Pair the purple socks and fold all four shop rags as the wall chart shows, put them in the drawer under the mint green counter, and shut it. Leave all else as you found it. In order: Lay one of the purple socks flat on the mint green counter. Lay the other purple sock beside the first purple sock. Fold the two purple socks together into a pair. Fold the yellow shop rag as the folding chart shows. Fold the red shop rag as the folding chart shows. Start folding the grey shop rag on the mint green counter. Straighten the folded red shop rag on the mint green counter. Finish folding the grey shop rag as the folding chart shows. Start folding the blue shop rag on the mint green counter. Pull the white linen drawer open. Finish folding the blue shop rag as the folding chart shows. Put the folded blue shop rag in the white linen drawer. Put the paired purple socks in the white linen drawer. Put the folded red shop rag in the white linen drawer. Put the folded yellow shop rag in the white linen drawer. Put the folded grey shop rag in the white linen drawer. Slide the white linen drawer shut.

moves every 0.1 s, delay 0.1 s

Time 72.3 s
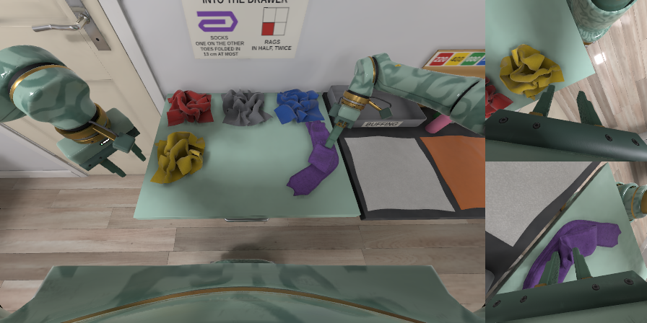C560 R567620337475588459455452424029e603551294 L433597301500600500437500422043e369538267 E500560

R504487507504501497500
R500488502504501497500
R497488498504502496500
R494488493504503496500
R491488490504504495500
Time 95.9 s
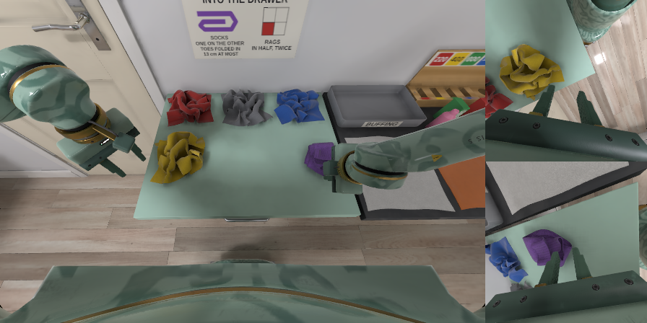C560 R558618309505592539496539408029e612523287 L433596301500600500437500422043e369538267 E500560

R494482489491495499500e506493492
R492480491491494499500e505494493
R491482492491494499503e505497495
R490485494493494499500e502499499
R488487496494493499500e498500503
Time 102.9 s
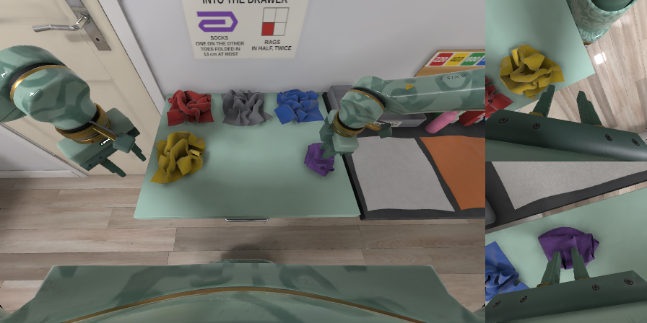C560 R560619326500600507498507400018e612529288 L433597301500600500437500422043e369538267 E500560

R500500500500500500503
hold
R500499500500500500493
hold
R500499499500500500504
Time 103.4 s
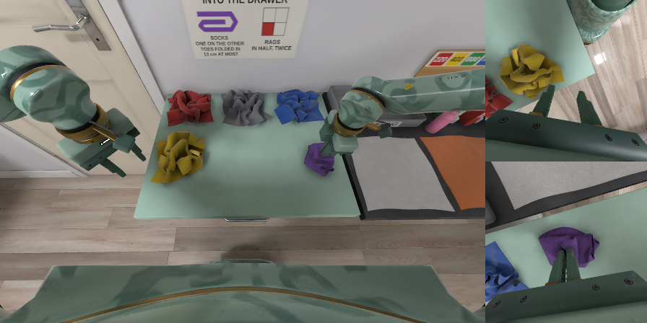C560 R560619326500600507498507400004e612529288 L433597301500600500437500422043e369538267 E500560

hold
R500500500500500500495
hold
hold
R500499499
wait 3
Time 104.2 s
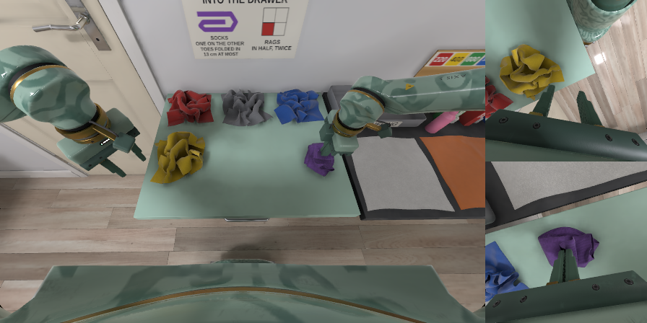C560 R560618326500600507498507400002e612529288 L433597301500600500437500422043e369538267 E500560

hold
R500497498502500500500
R500494497503500500500
R500492494505501500500e508502492
R499490493507501500500e510503490
R499491492508501501500e510503489
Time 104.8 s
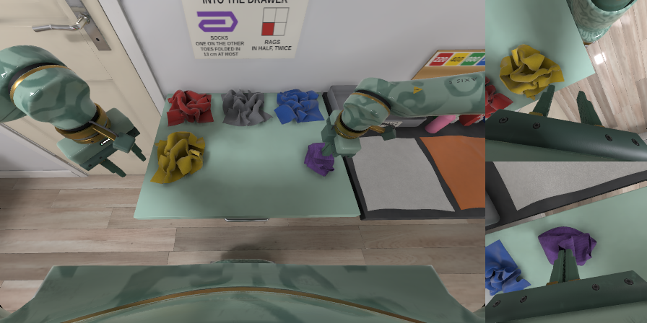C560 R560616325500599512497512401002e614528286 L433597301500600500437500422043e369538267 E500560

R499492492508501501500
R499496491508501500500
R499500490509501499500
R498503489510500499500
R499504488510501498500
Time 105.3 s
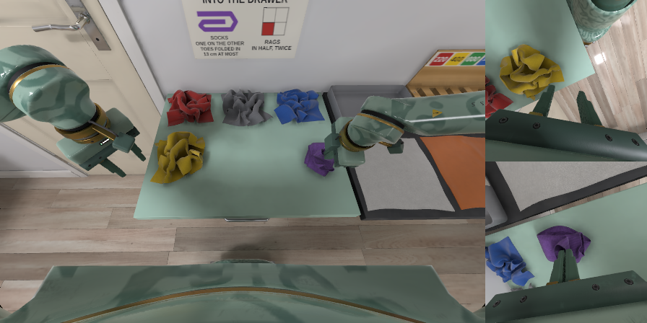C560 R559614320501596528495528404002e619529282 L433596301500600500437500422043e369538267 E500560

R499503490508501498500
R499502493505500499500
R499501497503500500500
hold
hold
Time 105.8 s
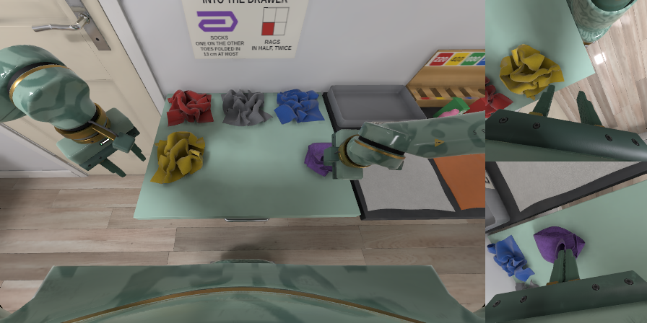C560 R559615317503593538495538408001e620532281 L433596301500600500437500422043e369538267 E500560

hold
Re497494503
Re495490505
Re495488505
R501501499
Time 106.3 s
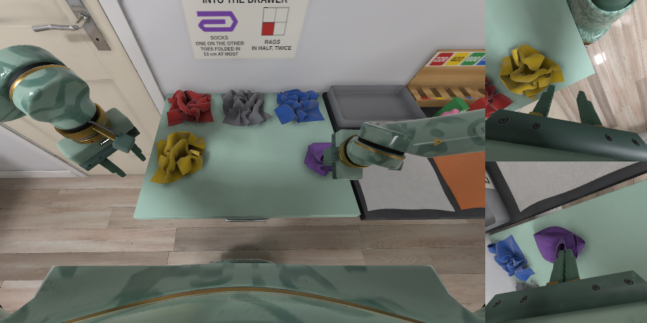C560 R559615317503593538495538408001e619530282 L433596301500600500437500422043e369538267 E500560

R500502497e497496503
R500504495501500500500
R499505494
R499507492502500500500
R499507491
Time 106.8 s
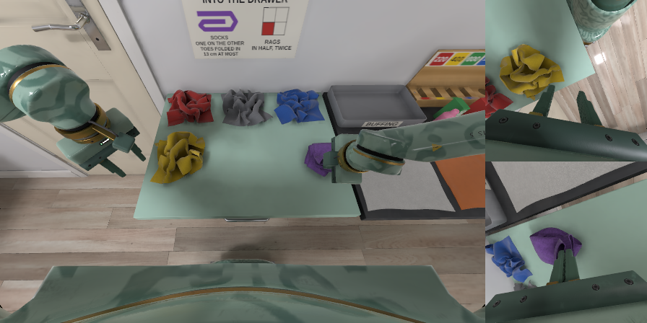C560 R559617315503592539495539408001e617529283 L433596301500600500437500423043e369538267 E500560

R498507492e494497507
R499505493501500500500e485483514
R500502495501500500510e483479514
R501500496500500500507e491486507
R501499497
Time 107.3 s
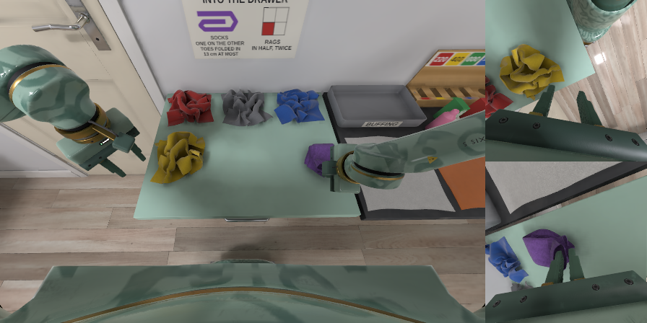C560 R558620311503591541495541409008e613525287 L433596301500600500437500422043e369538267 E500560

R501499497499500499506
R500499496
R500499495499500500500
R500499493
R500498491499500500500
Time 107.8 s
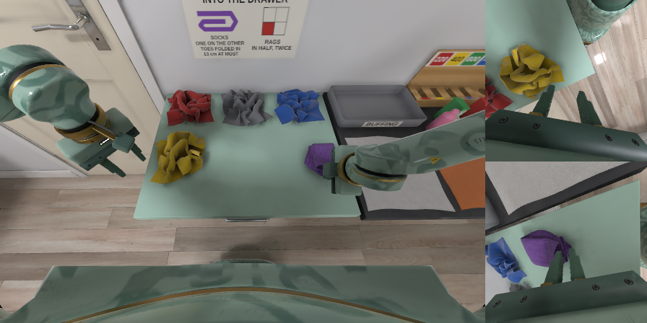C560 R559620310503592539495539408013e612523288 L433596301500600500437500422043e369538267 E500560

R499497489498500500500e503502497
R499497489498500500500e506504495
R500497489498500500500e505504495
R499496491497500500500e505503495
R499494492496500500503e505502494
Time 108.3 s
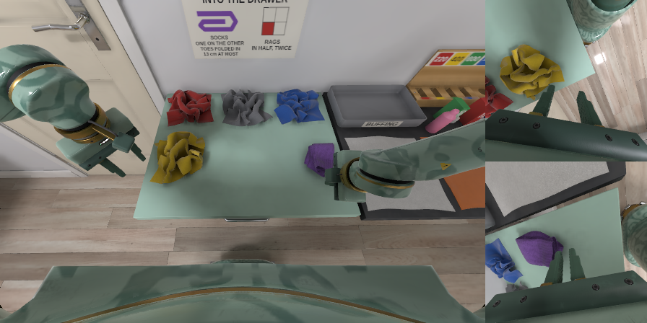C560 R558619304503593536495537407013e614525286 L433596301500600500437500422043e369538267 E500560

R498491493495499500500e507498493
R497488495494497500500e506495493
R495485496493496501500e507495491
R494484496493495501504e507497491
R493484497493494500500e506498494
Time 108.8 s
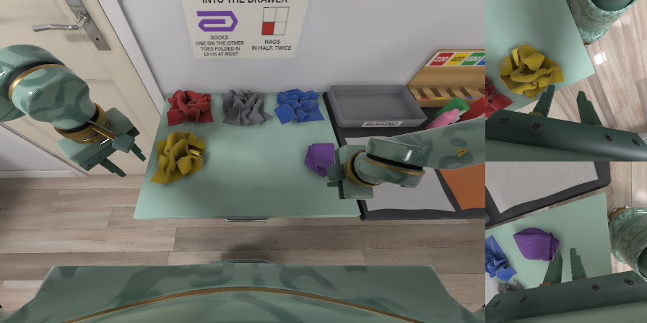C560 R557613301501596527499527404020e618524282 L433596301500600500437500422043e369538267 E500560

R491486498494493499500e500501500
R487488501494492499500e493500507
R482489502494491498505e486497515
R476489504495489498500
R471489505495488498503
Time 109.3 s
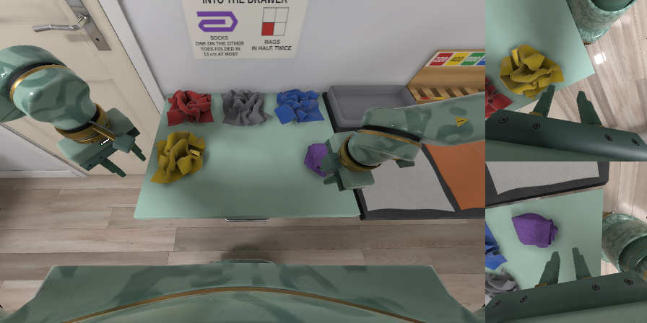C560 R550606301500599516514516402025e616523284 L433597301500600500437500423043e369538267 E500560

R468489506495487499500
R467490507495486499500
R467491507496486499500
R469492506496488499505
R473493505496489500500
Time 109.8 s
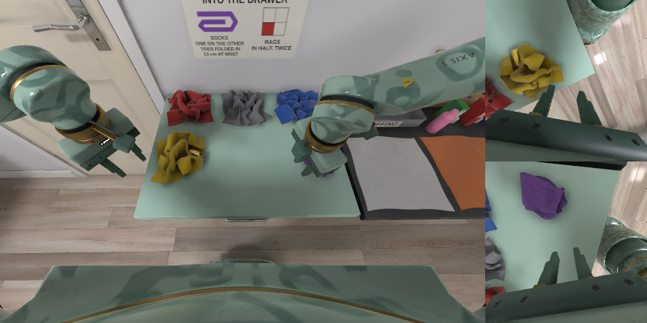C560 R533601305501600507538507408033e600518296 L433597301500600500437500422043e369538267 E500560

R479495505497491500503
R485496504499494501500
R491498502500497501500
hold
R500499499500500500500
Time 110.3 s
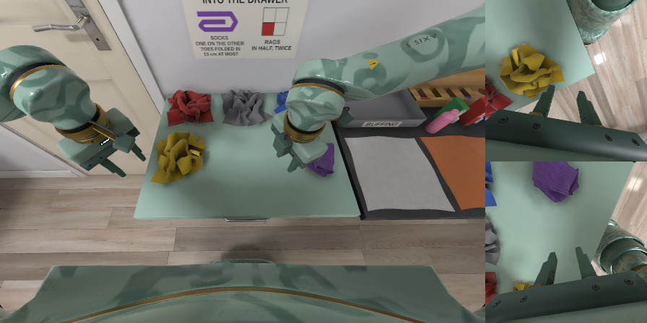C560 R525599306500600504548503412036e591517300 L433597301500600500437500423043e369538267 E500560

hold
R500499500
R498500500 L499500500
R496500500500501500500
R492501501500503500500 L497501500500501500500
R487502502500505501500 L496503499500502500500
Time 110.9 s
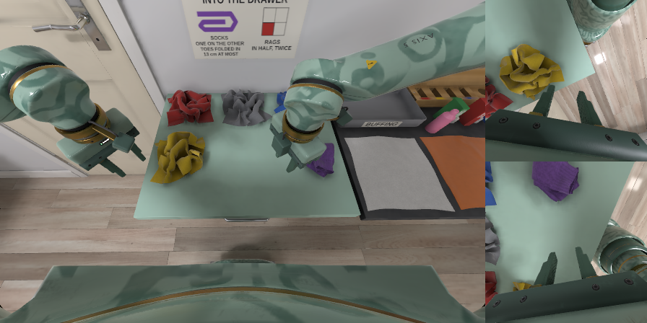C560 R524599306500600504548503412036e590517301 L433597301500600500437500422043e369538266 E500560

R481503502500506501497 L494504500500503500500
R476503502500507501500 L493504500500503500500
R472504503499509502500 L492505500500504500497
R469504503499510502500 L491507500500505500497
R467506504500511502500 L490507500500505500500
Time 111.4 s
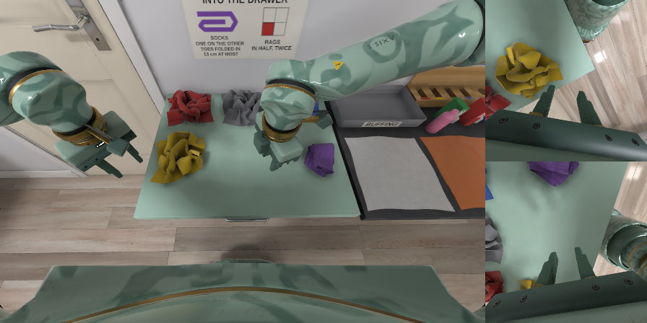C560 R514601308499600503537503407033e581520305 L430599301500600499433500426040e368539264 E500560

R464506504500511502500 L489507500500505500500
R463506504499512503500 L489508500500506500500
R461506504499512503500 L489508501501506500500
R462507505500512502500 L489508501501506500500
R461508505500512502500 L488508500500506500500
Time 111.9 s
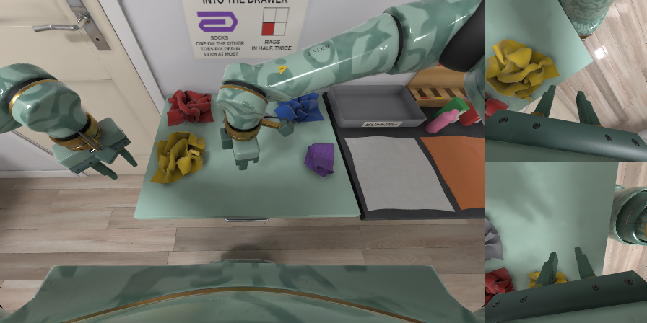C560 R495604310496600501516502401033e565527309 L424603301500600499426500433040e366539259 E500560

R463508505499511502500 L488508500500505501497
R464509504499511502500 L489508500500505500500
R466509504500510502497 L490508500500505500500
R468508504500510502500 L490507500500505500500
R472508504500508502500 L491506501501505500500
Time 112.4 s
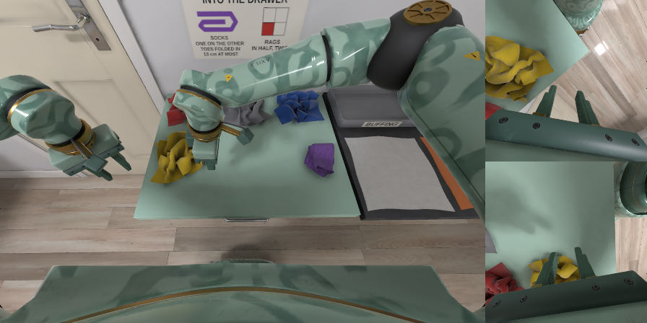C560 R476609312494600500496500400032e548534309 L418608301500600499419500441037e364540255 E500560

R477509504500507502500 L492506500500505500500
R481510504500505502500 L493505500500504500497
R486509503500503501500 L494504500500503500500
R490510502500502500500 L495503500
R494512502 L497502500500501500500
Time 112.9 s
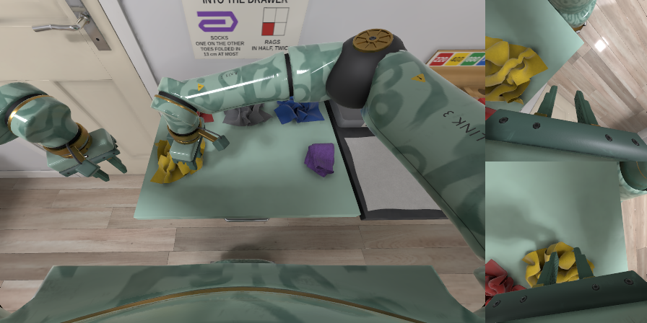C560 R464614314492600500485498401030e537539306 L414611302500600499415500447034e363540252 E500560

R496515501
R497517502501500499500
R497517502
R497516501500500499500
R498514501500500499500
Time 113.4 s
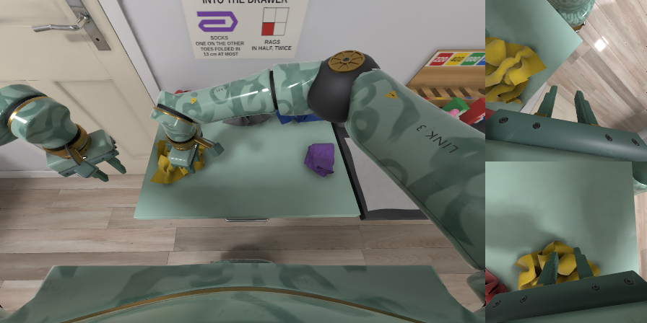C560 R462622315493600500484499401030e533545304 L413612302500600499415500448034e363540252 E500560

R499510500
R500506500501500499500
hold
hold
hold
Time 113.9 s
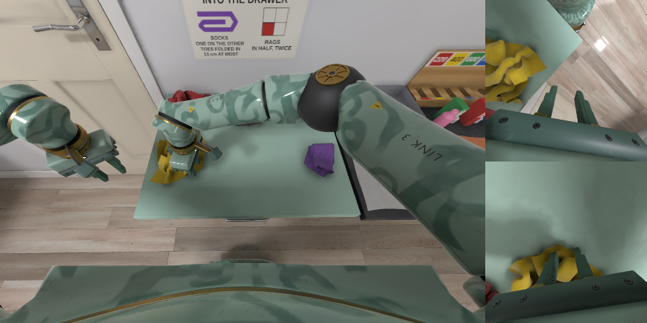C560 R461626316495600500484500401030e530547303 L413612302500600499415500448034e363540252 E500560

R502501499
R503503499
R503503499
R503503499499500500500
L500500500
hold
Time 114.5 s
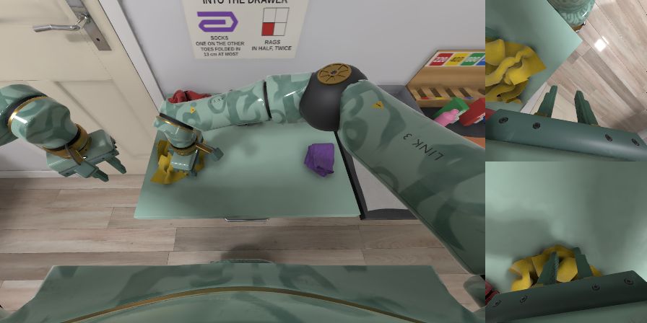C560 R462627316495600501484500401030e531547303 L413612302500600499415500448034e363540252 E500560

hold
hold
R501502500499500500490
R501502500499500500490
R501503499499500500504
hold
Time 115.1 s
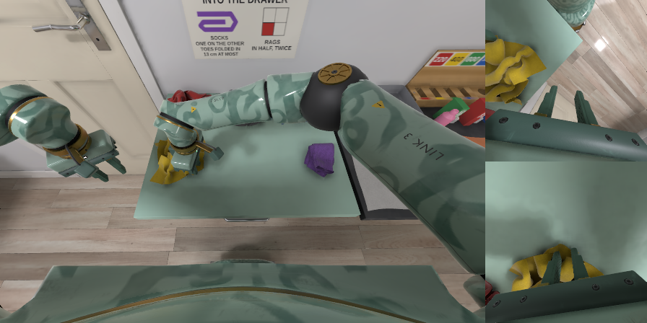C560 R462627316495600501484500401020e531547303 L413612302500600499415500448034e363540252 E500560

R501503499499500500490
R501503499499501500490
hold
R501503499499500500503
R501503499499500500496
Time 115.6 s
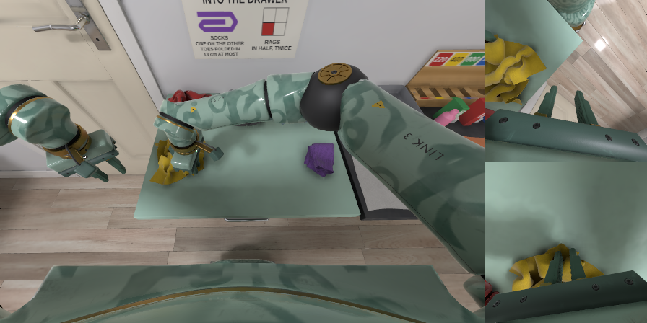C560 R462627316495600501484500401014e531547303 L413612302500600499415500448034e363540252 E500560

hold
hold
hold
R501503498500500500496
hold
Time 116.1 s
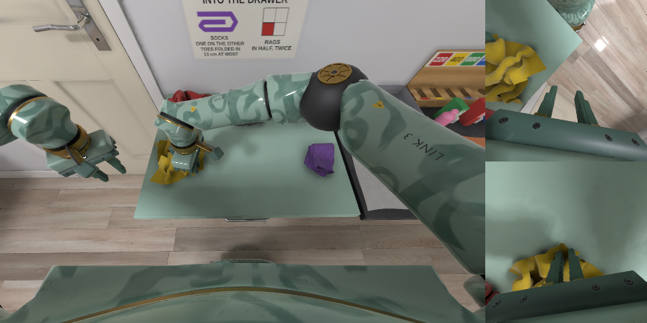C560 R462627316495600501484500401004e531547303 L413612302500600499415500448034e363540252 E500560

R500503498499500500495
hold
hold
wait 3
R502499498 L502500500
R503496498499500501500 L504501501
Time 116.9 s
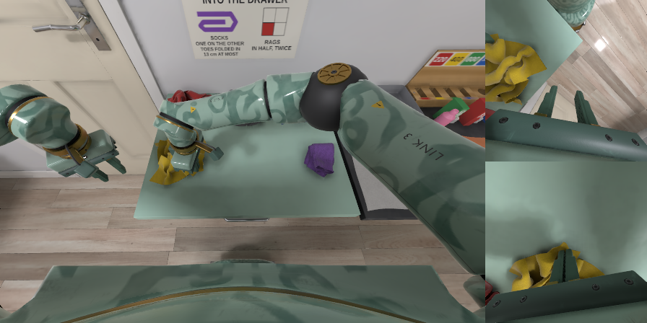C560 R462627316495600501484500401002e531547303 L413612302500600499415500448034e363540252 E500560

R505490498499500502500 L507503501
R507485497500500503500 L510504502
R508483496500500503500 L512505502
R509485496500500503500 L513506503
R510487496499499504500 L515507503
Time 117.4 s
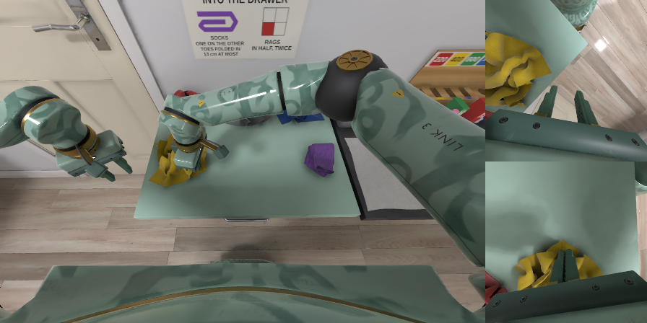C560 R465621315491600500484499401002e537544306 L417613303500600499415500448034e364542256 E500560

R512489496499499505500 L516508503
R514490494500498505500 L515507504
R515490494500497506500 L514506504
R515491494500496506500 L513505502
R514493495500497505500 L512505501
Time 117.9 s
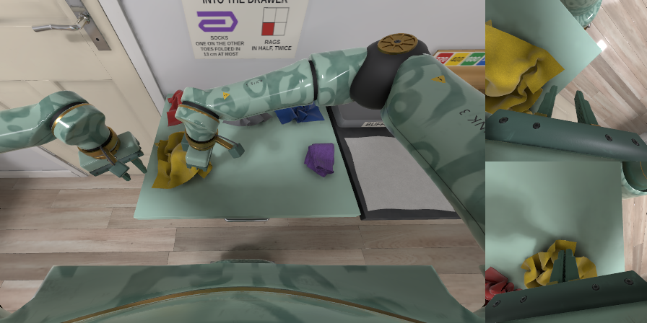C560 R471615312483598500487498401002e549541309 L424617305500600499415500448034e368545263 E500560

R511495495500498504500 L508504501
R507496497500498503500 L505502501
R504498498 L502501501
hold
hold
